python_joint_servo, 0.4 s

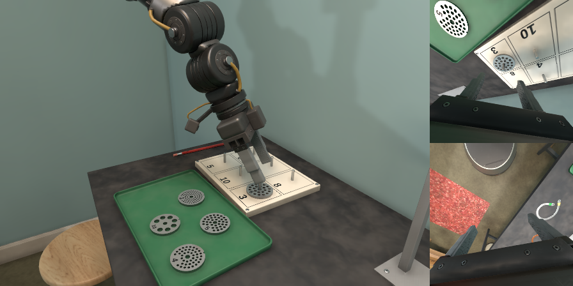R joints 124 -2 -114 95 -62 31 -172, 487 3 219, 0 0 -100, 0 100 0, 110. L joints -40 110 11 105 -32 -6 116, 500 565 73, 46 0 -89, 0 100 0, 69. Torso joints 687. Camera 569 62 356, -28 86 -42, 95 30 -3
right.servo_j([2.156, -0.040, -1.988, 1.650, -1.083, 0.549, -3.010])
right.gripper.move(0.110)
left.servo_j([-0.701, 1.913, 0.184, 1.836, -0.557, -0.098, 2.026])
left.gripper.move(0.069)
torso.move(0.687)

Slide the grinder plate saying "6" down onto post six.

left.servo_j([-0.807, 1.918, 0.209, 1.815, -0.484, -0.122, 2.016])
